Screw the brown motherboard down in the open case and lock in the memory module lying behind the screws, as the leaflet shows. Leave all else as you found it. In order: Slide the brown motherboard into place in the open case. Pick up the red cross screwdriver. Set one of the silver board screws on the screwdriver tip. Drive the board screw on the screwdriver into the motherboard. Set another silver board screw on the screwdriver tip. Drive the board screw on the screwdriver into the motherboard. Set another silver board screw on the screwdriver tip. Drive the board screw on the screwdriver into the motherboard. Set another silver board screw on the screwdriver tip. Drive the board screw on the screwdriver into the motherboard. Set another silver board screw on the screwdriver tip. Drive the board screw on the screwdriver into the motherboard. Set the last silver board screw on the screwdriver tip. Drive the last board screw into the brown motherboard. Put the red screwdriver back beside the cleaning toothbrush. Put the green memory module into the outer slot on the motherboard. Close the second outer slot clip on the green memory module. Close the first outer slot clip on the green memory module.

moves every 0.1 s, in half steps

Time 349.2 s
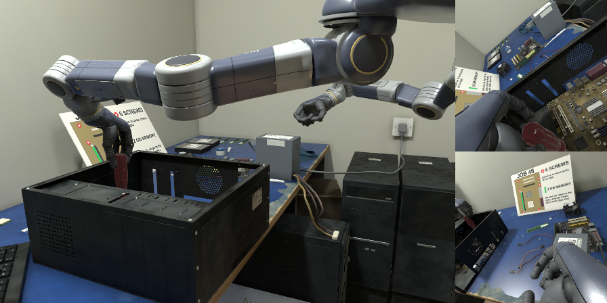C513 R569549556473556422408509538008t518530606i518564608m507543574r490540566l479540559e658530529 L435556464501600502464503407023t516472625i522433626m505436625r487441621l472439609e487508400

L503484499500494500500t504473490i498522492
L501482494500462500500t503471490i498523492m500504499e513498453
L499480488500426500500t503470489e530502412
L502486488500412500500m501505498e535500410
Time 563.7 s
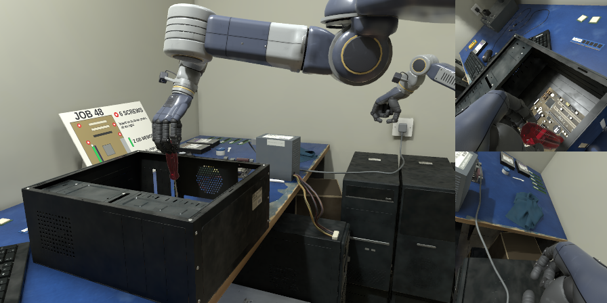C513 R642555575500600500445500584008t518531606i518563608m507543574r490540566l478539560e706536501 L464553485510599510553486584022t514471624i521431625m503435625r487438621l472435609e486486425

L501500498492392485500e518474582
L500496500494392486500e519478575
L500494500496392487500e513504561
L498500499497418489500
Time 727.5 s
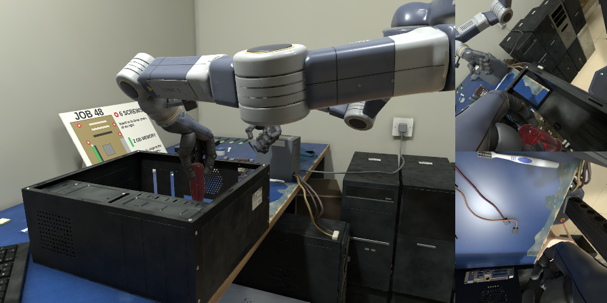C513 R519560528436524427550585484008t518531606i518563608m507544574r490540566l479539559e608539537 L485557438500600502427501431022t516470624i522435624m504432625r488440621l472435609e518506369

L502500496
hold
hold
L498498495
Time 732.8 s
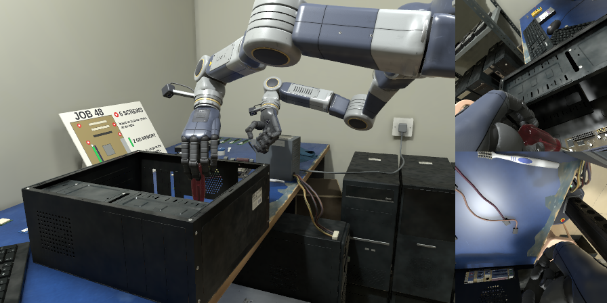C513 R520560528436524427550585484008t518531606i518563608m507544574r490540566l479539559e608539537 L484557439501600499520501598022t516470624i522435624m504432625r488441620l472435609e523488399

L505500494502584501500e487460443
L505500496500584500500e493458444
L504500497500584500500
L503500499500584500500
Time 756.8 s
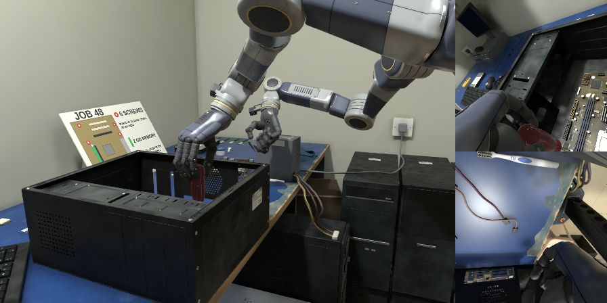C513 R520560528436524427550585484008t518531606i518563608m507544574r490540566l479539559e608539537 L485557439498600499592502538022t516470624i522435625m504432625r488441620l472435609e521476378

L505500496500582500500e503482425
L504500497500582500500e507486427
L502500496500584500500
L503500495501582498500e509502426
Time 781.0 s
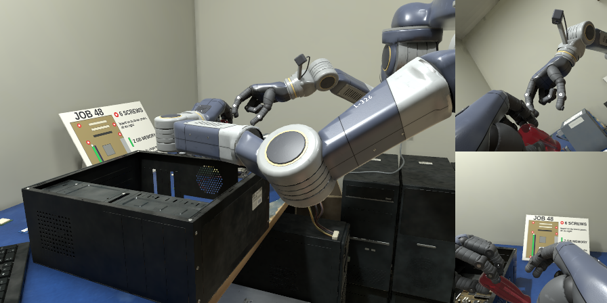C513 R513535496442574466425467557047t515516625i524578625m506578625r490540566l478539560e624538537 L500540481531558575477581447022t517470624i521434625m504432625r487441620l472435609e527535374

R503500499
L504498497500500500500
hold
R500502496
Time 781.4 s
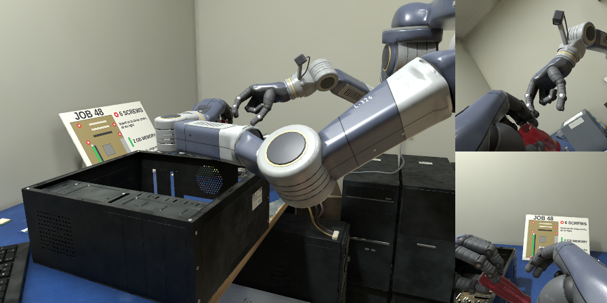C513 R513535496442574466425467557047t515516625i524578625m506578625r490540566l478539560e625538537 L500540481531558575477582447022t517470624i521434625m504432625r487441620l472435609e527535374

R489512490
R482522486499500502500
R478526486 Lt502464483
R477528484499500502500
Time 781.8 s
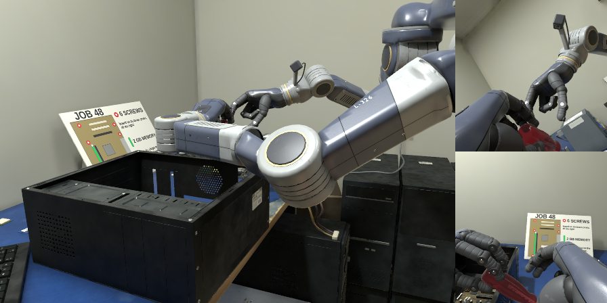C513 R509539494441573466425467558047t515516625i524578625m506578625r490540566l478539560e622542534 L500540481531558575477582447022t517470624i521434625m504432625r487441620l472435609e527535374

R477528484496500503500
R481526485e486516488
R484520487e486510493
R489514490
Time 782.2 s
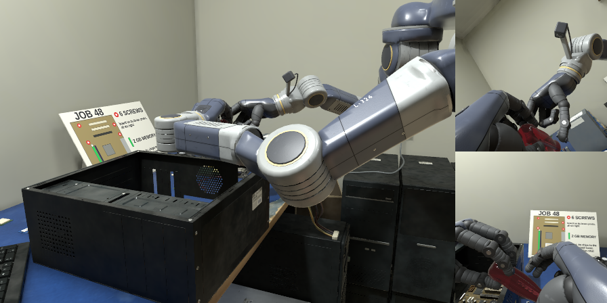C513 R504545491440572464425467558047t515516625i524578625m506578625r490540566l478539560e618546531 L500540481531558575477582447022t516470624i521434625m504432625r487441620l472435609e527535374

R496506495499500502500
hold
hold
hold
hold
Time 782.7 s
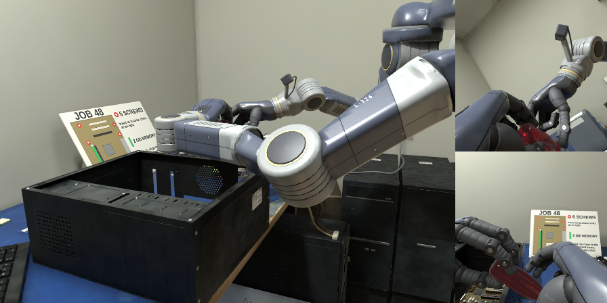C513 R504546491440571464426467558047t515516625i524578625m506578625r490540566l478539560e618547530 L500540481531558575477582447022t516470624i521434625m504432625r487441620l472435609e528535374

Rt500506500i500494500m500494500
Rt500512500i500488500m500488500
Rt500512500i500488500m500488500 Lt501464483
Rt500502500i500498500m500499500
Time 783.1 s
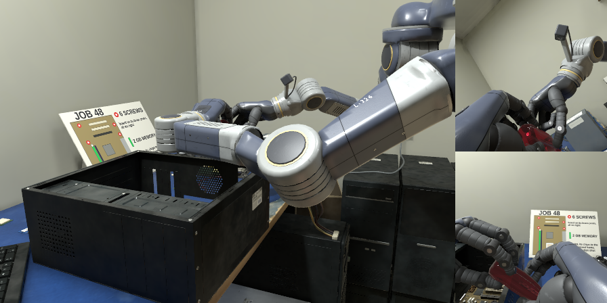C513 R504546491440571464426467558027t515526625i524569626m506567626r490540566l478539560e618547530 L500540481531558575477582447022t516470624i521434625m504432625r487441620l472435609e528535374

Rt501510497i499495498m500497498r500500498l501500498
Rt503526490i498487496m500490495r500500497l501500497
Rt505539481i497479492m499482491
Rt504536483r500500497l501500497
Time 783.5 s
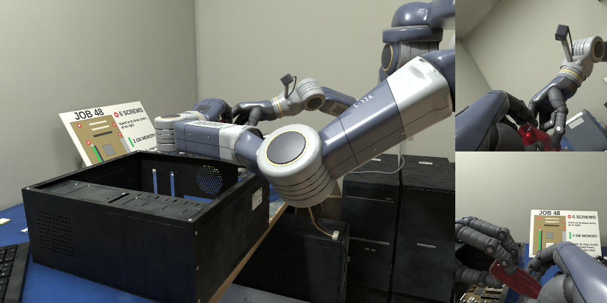C513 R504546490440571464426467558023t515530623i523569625m506567624r490540564l479539557e618547530 L500540481531558575477582447022t515470624i521434625m504432625r487441620l472435609e528535374

Rt505537482i497476492m499480492r500500497
Rl501500498
Rr500500497l500500498
Rl500500498
hold
Rt505536483i498478492m500483492r500501497l500501498 Lt501476491i499513496m501512496
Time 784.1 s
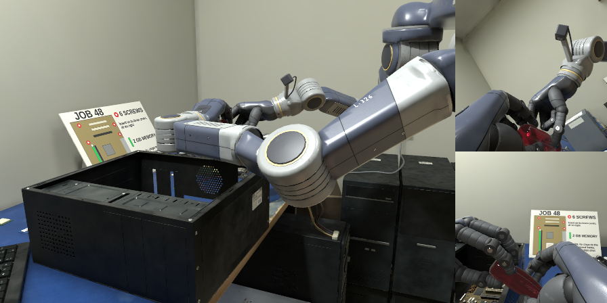C513 R504546491440571464426467558022t515530624i523568625m506566624r490540559l479539553e618547530 L500540481531558575477582447022t515470624i521434625m504431625r487441620l472435609e528535374

Lt500494498i500503499m500503499
Rt504535484i498478493m500483493 Lt500501500i500499500m500499500r500499500l500499500
Rt504534484i498479493m499484493r499501499l500501499 Lt500502500i500498500m500498500r500497500l500497500
Rt504534485 Lt500502500i500497500m500497500r500496500l500496500
Rt504533485r500501499l500501499 Lt500506500i500495500m500495500r500492500l500492500
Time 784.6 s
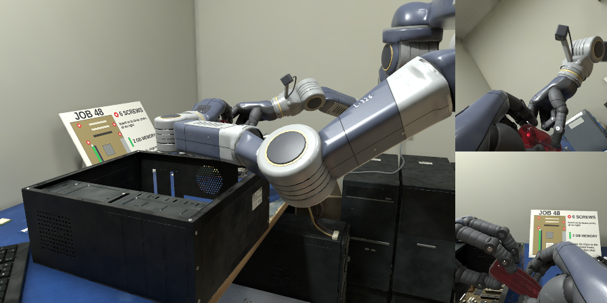C513 R504546491440571464426467558022t515529624i523568625m506566624r490541557l478541552e618547530 L500540481531558575477582447028t515473624i521432625m503429625r487438620l472433609e528535374

Ri498480493r500501499l500501499 Lt500514500i500489500m500490500r500488501l500488500
Rt504532486m500485493r500502499 Lt500512500i500492500m501493500r500487501
Lt500506500m501498500r500490501l500494500
hold
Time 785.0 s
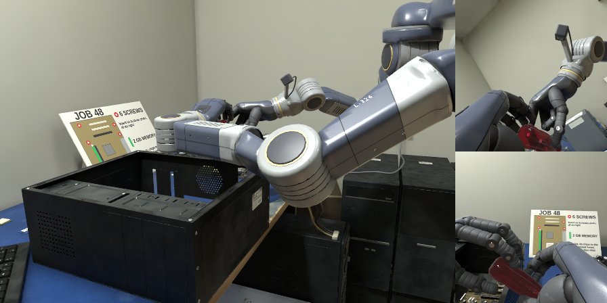C513 R504546491440571464426467558023t515529624i524568625m507566624r490543556l478542551e618547530 L500540481531558575477582447048t515485624i521422625m504421626r487424622l472421609e528535374

hold
Lr500499500
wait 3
Le507512513
Le514522521
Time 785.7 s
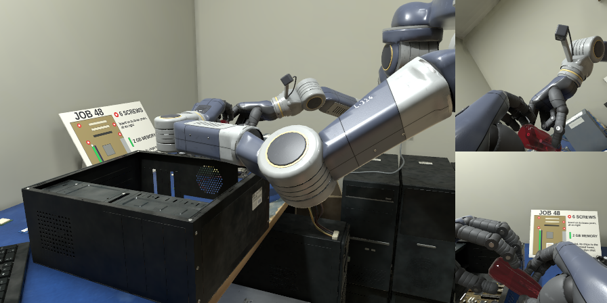C513 R504546491440571464426467558023t515529624i524568625m507566624r490543556l478542551e618547530 L500540481531558575477582447047t515484624i521422625m504423626r487422622l472420609e528536375

Le515522524
Le515520524
Le517518524
Le516516526
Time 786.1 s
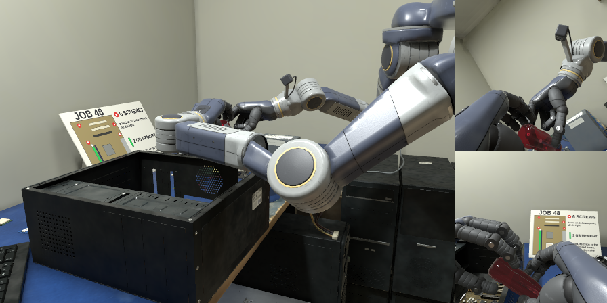C513 R504546491440571464426467558023t515529624i524568625m507566624r490543556l478542551e618547530 L500540481531558575477582447047t515484624i521422625m504423626r487422622l472420609e532542380

Le516514526
R505502503 L500494491e510510519
R510512516 L492480476
R514524530504498497500 L488468458494498499500
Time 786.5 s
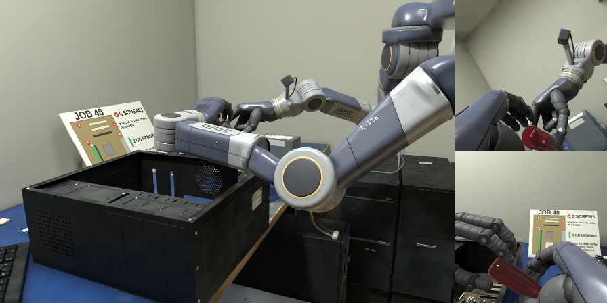C513 R504547492440571464426467558023t515529624i524568625m507566624r490543556l478542551e621547530 L499538479531558575478582447047t515484624i521422625m504423626r487422622l472420609e534544383

R518534543510494489500 L485464438479494501500
R520540549520490479500 L485466429462488498500
R518542552530486468500 L490470429447482497500
R517544554536480462500e473376569 L490476432441478496500
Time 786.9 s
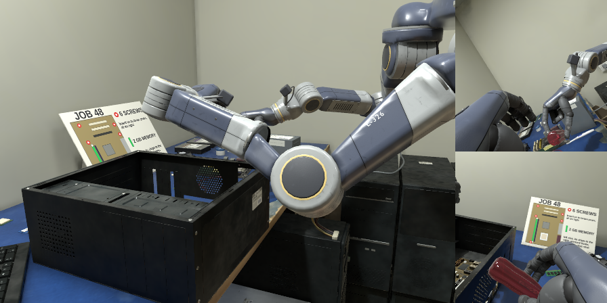C513 R509557503455584471417471548023t515529624i524568625m507566624r490543556l478542551e625533540 L496532464526576560484564425047t515484624i521422625m504423626r487422622l472420609e531540371

R517544558537476463500e466368557 L490480432443468497500
R517546558535472464500 L493482431448458500500
R519550559527466466500 L498482431454452501500
R520548560519460472500 L497484433461450502500
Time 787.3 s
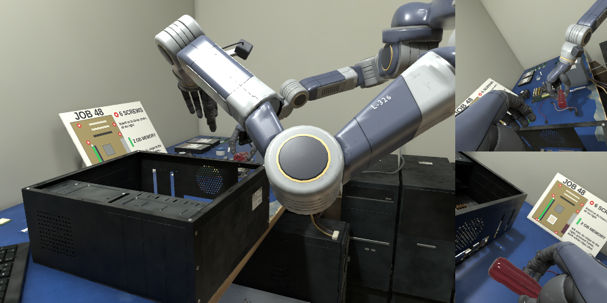C513 R513569518485598488403488522023t515529624i524568625m507566624r490543556l478542551e617505549 L493529448513594531511529405047t515484624i521422625m504423626r487422622l472420609e527532358

R520544558516460479500 L494486438469450507500e496468451
R519540555515464483500 L495486441477450509500e500472453
R517538549510464489500e500520500 L497488444484454510500
R515534544504464497500e530582500 L497490449488456510500
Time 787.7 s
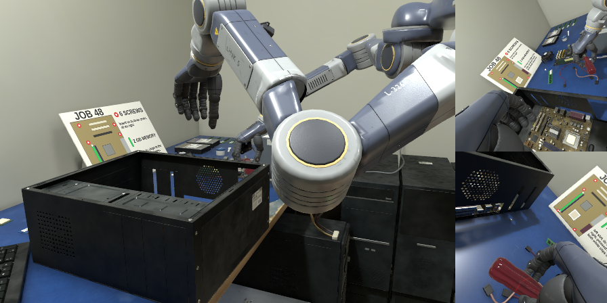C513 R517579531500600497400500493023t515529624i524568625m507566624r490543556l478542551e613494550 L491527434498599514546514412047t515484624i521422625m504423626r487422622l472420609e527527348

R519534541502464501500e538606493 L498488452490456511500
R521542542504464502500e524604485 L497488440494452515500
R517548541504466500500e504584484 L494486425502446522500
R510548523503476499500e491556486 L492488424506450523500
